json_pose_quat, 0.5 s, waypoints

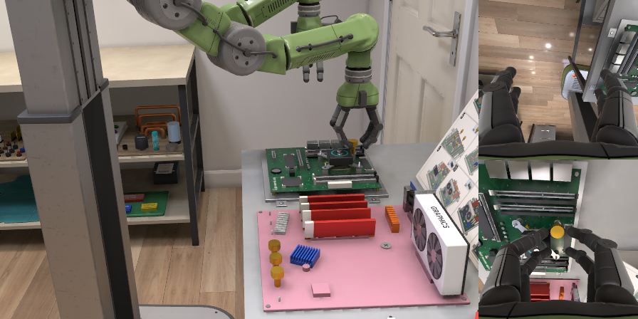R 536 76 69, 1 -1 -100, 99 14 0, 29, tips 18 -22 147, 18 22 146, -18 19 146, -18 -19 146. L 435 356 168, 0 0 -100, 13 -99 0, 126, tips 18 74 147, 18 -74 147, -18 -74 147, -18 74 147. Base. Camera 368 -1186 588, -8 91 -41, 100 7 -4
{"right": {"position": [0.536, 0.076, 0.069], "rotation": [0.006, 0.657, 0.754, -0.003], "gripper": 0.029, "thumb": [0.018, -0.022, 0.147], "index": [0.018, 0.022, 0.146], "middle": [-0.018, 0.019, 0.146], "ring": [-0.018, -0.019, 0.146]}, "left": {"position": [0.435, 0.356, 0.168], "rotation": [0.001, 0.998, 0.066, -0.002], "gripper": 0.126, "thumb": [0.018, 0.074, 0.147], "index": [0.018, -0.074, 0.147], "middle": [-0.018, -0.074, 0.147], "ring": [-0.018, 0.074, 0.147]}, "base": [0.000, 0.000, 0.000]}

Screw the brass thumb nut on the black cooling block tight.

{"right": {"position": [0.546, 0.082, 0.072], "rotation": [0.013, 0.389, 0.921, -0.007], "index": [0.018, 0.022, 0.147], "middle": [-0.018, 0.021, 0.146], "ring": [-0.018, -0.021, 0.146]}, "left": {"rotation": [0.000, 0.998, 0.062, -0.001]}}
